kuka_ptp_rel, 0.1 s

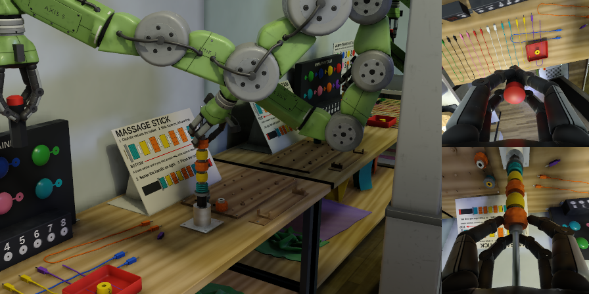R joints -11 -8 16 114 134 103 76, 542 -166 1000, 61 -12 -78, 19 98 -1, 38, tips 18 -26 146, 18 27 146, -18 7 146, -18 -7 146. L joints 27 43 56 19 109 161 153, 586 451 1189, 0 -1 -100, -33 -94 0, 0, tips 18 7 146, 18 -7 146, -18 -10 146, -18 5 145. Torso joints 811. Base. Camera -235 1155 1414, 45 -85 -28, -88 -47 0

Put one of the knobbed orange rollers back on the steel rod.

R: GRIP(40.1)
R: SET_thumb({thumb_x 0.0, thumb_y -2.0, thumb_z 0.1})
R: SET_index({index_x 0.0, index_y 1.9, index_z 0.2})
R: SET_middle({middle_x 0.0, middle_y 1.3, middle_z 0.2})
R: SET_ring({ring_x 0.0, ring_y -1.8, ring_z 0.3})
